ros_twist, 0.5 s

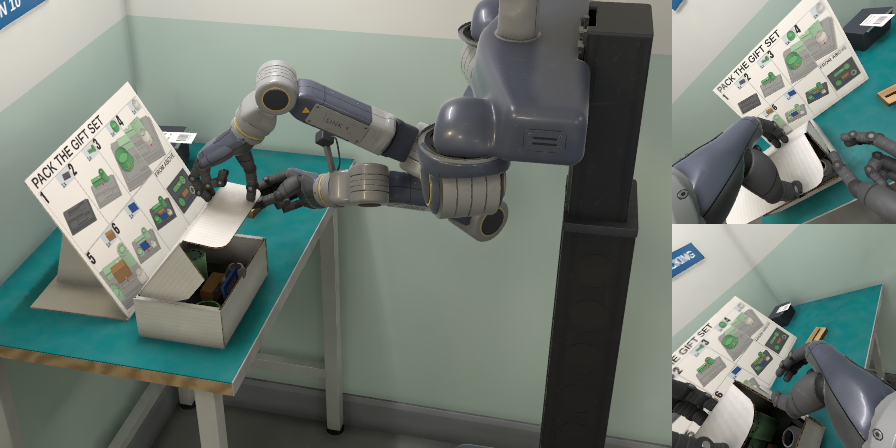R 486 -51 146, 87 34 -35, 31 -94 -13, 20, tips 15 29 124, 24 65 125, 6 64 125, -10 40 66, -21 39 60. L 503 30 203, -5 0 -100, -100 2 5, 60, tips 16 -9 124, 24 -85 125, 6 -84 125, -10 -40 66, -21 -39 60. Base. Camera -47 1458 1057, 21 -83 -52, -97 -23 -3

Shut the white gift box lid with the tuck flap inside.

right_twist: {linear: {x: 0.148, y: -0.013, z: -0.080}, angular: {x: 0.16, y: 0.27, z: 0.80}}
right_gripper: {position: 0.020}
right_thumb: {thumb_x: 0.000, thumb_y: 0.000, thumb_z: 0.000}
right_index: {index_x: 0.000, index_y: 0.000, index_z: 0.000}
right_middle: {middle_x: 0.000, middle_y: 0.000, middle_z: 0.000}
right_ring: {ring_x: 0.000, ring_y: 0.000, ring_z: 0.000}
right_little: {little_x: 0.000, little_y: 0.000, little_z: 0.000}
left_twist: {linear: {x: 0.000, y: -0.001, z: 0.000}, angular: {x: 0.00, y: 0.00, z: 0.00}}
left_gripper: {position: 0.060}
left_thumb: {thumb_x: -0.002, thumb_y: 0.000, thumb_z: 0.000}
left_index: {index_x: 0.000, index_y: 0.000, index_z: 0.000}
left_middle: {middle_x: 0.002, middle_y: 0.001, middle_z: -0.001}
left_ring: {ring_x: 0.000, ring_y: 0.000, ring_z: 0.000}
left_little: {little_x: 0.000, little_y: 0.000, little_z: 0.000}
cmd_vel: {linear: {x: 0.000, y: 0.000}, angular: {z: 0.000}}
